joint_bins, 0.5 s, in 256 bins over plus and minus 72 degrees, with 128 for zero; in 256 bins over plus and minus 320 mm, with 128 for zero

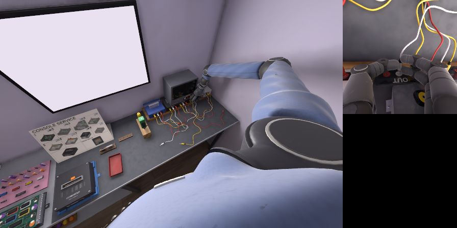R joints 69 64 -96 73 -58 7 8, 738 -656 70, 7 17 -98, -2 98 17, 2, tips 0 -13 159, 15 10 161, -15 13 161. Torso joints 937. Base. Head -29 52. Camera 122 -47 926, 54 -29 -79, -48 -88 0

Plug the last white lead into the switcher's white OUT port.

128 128 129 128 129 128 128 1 128 128 128 128 128 128 128 128 128 128 128 128 128 128 128
